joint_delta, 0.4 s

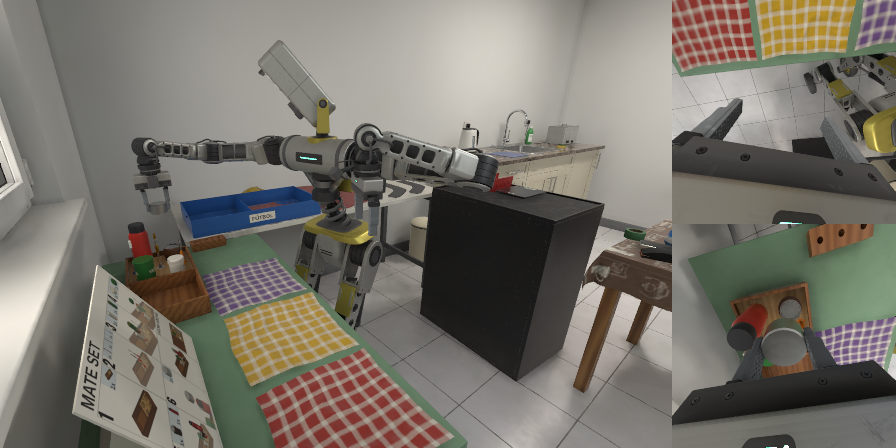R joints 74 72 -63 90 -94 102 126, 430 -439 246, -1 1 -100, -94 34 1, 53. L joints 96 91 -70 139 110 -107 11, 250 320 306, 0 0 -100, -64 -77 -1, 110. Torso joints 424. Base. Camera 902 746 592, -73 -58 -35, -62 78 -1

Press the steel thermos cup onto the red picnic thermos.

R540384493304434509410490
